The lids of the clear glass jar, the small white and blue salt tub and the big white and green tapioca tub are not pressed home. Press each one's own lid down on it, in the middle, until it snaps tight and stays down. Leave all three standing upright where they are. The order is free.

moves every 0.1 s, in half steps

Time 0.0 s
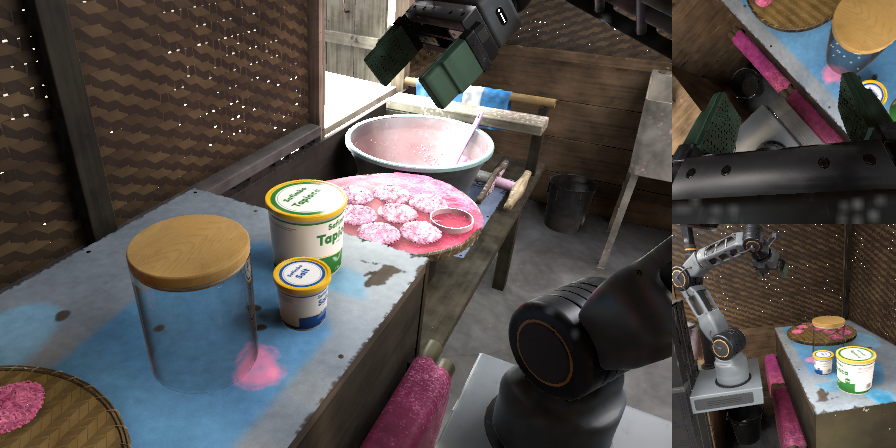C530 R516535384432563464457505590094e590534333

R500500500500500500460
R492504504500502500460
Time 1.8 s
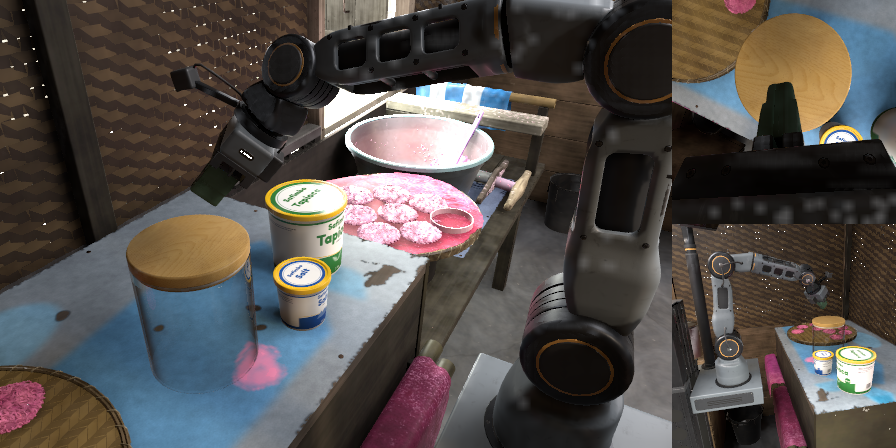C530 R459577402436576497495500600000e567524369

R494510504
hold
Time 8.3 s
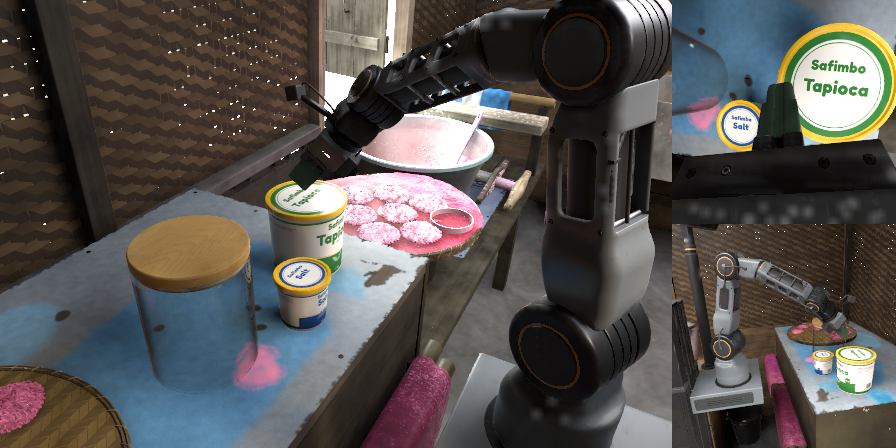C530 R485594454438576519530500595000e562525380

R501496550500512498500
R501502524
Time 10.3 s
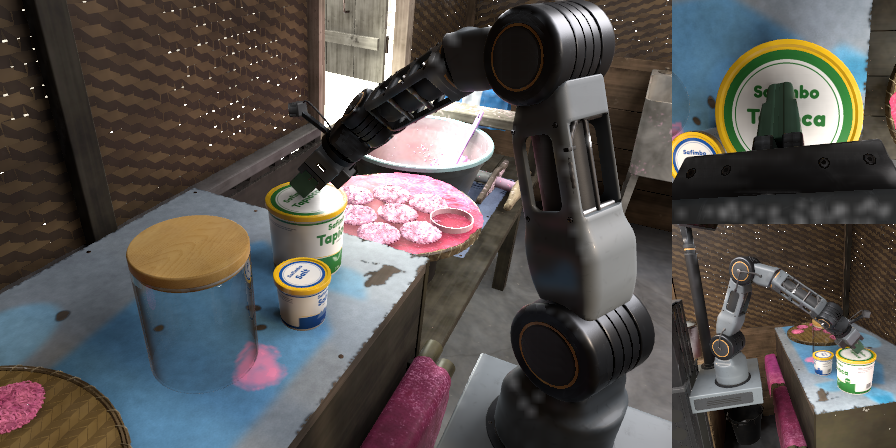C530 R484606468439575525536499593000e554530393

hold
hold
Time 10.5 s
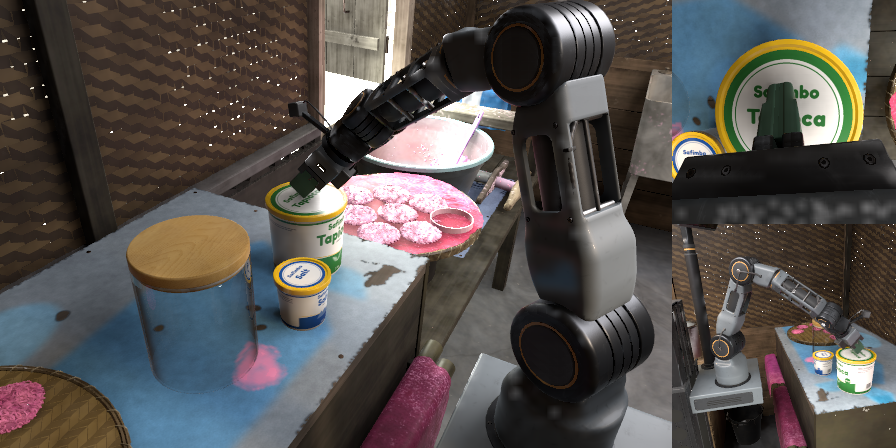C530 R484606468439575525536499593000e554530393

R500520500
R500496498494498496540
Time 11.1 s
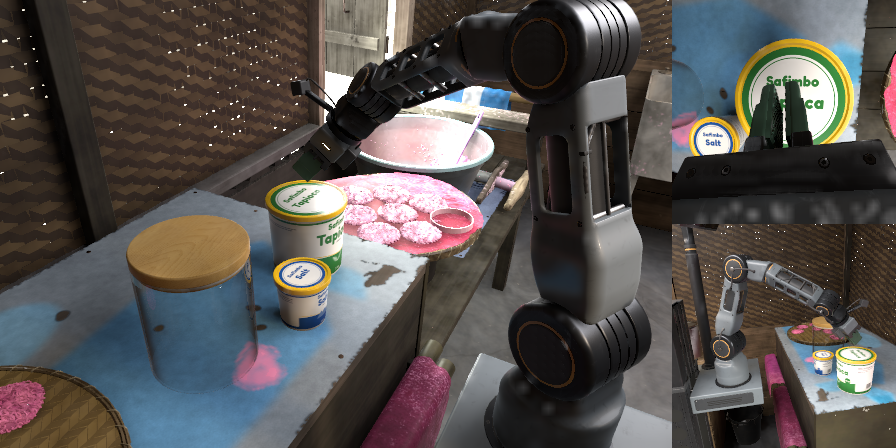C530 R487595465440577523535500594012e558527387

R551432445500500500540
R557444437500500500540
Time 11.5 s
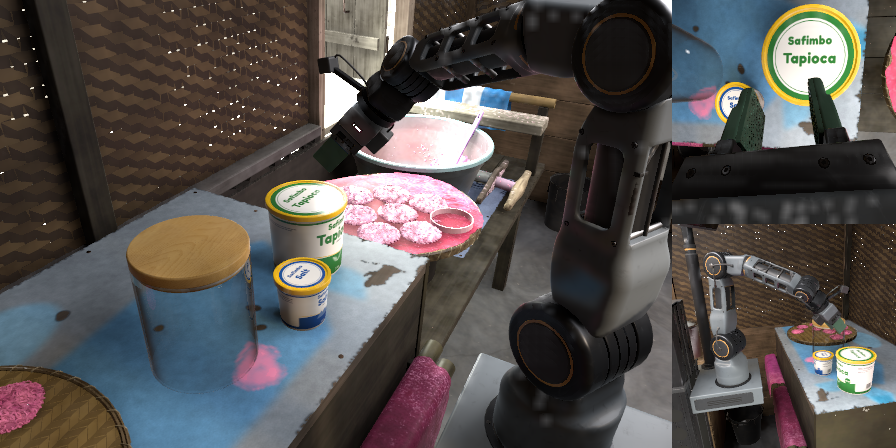C530 R499584452439576523535500594048e568524371

R542490454500500498540
R528502469500500498540
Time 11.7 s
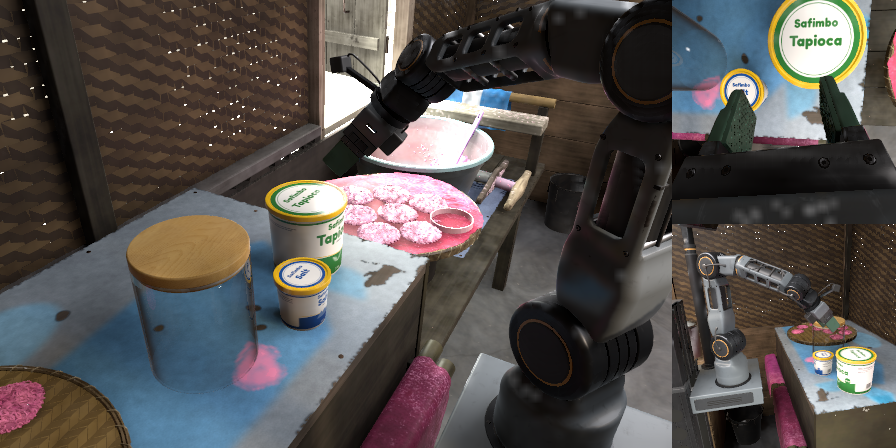C530 R503583447440576523536499593066e572524364

R513506485498500500533
hold
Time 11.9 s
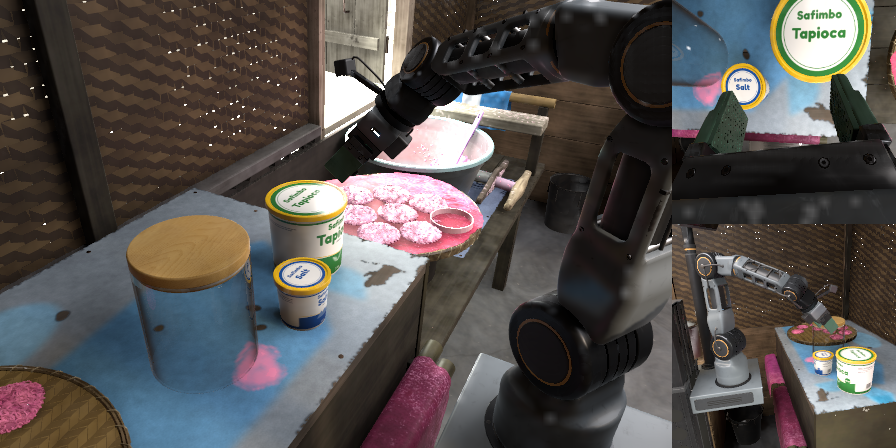C530 R504583446440576523536500593084e573524362

R500500500
hold
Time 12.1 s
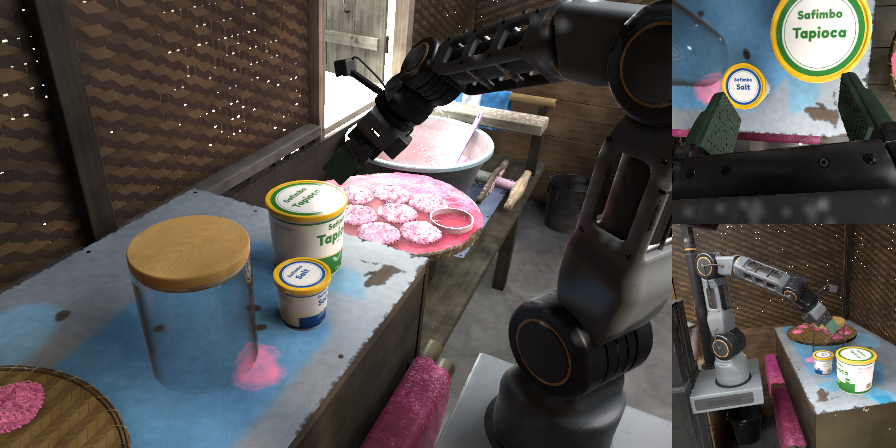C530 R504583446440576523535500593094e573524362

hold
hold
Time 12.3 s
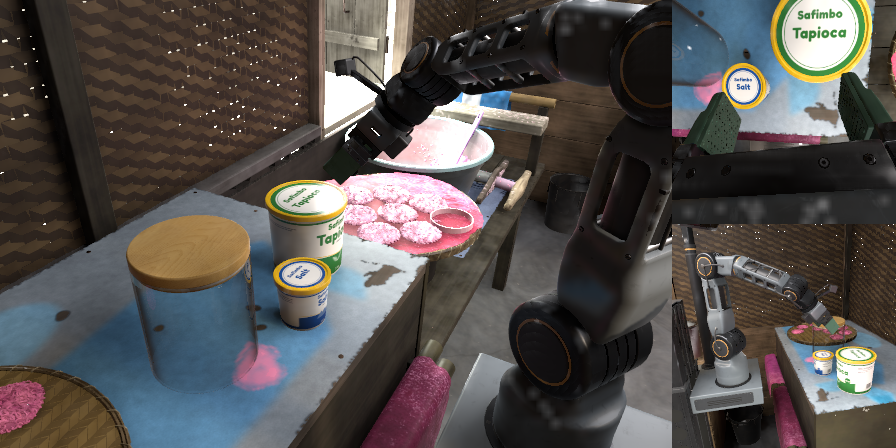C530 R504583446440576523535500593094e573524362

hold
hold
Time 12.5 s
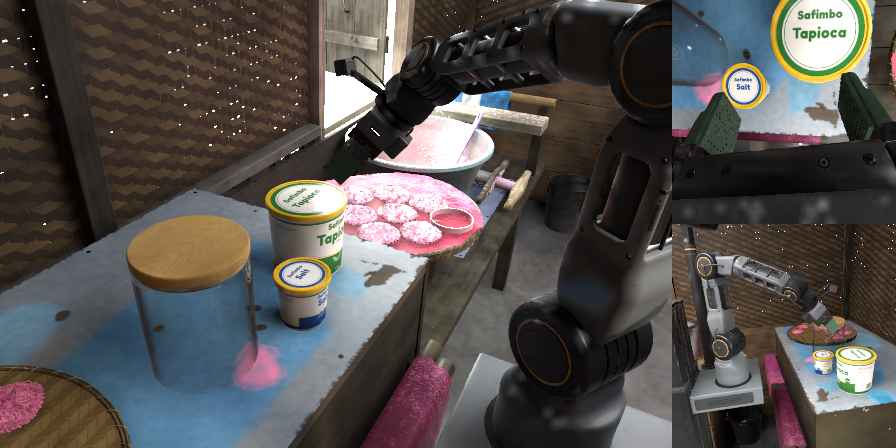C530 R504583446440576523535500593094e573524362

hold
hold
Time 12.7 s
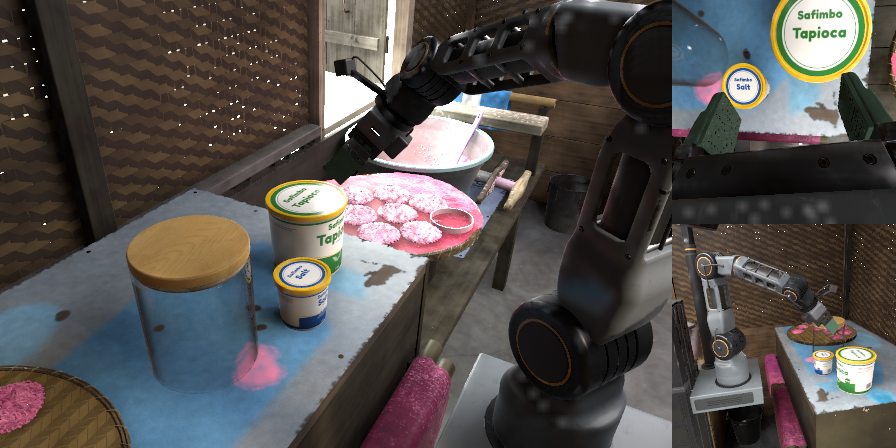C530 R504583446440576523535500593094e573524362

done
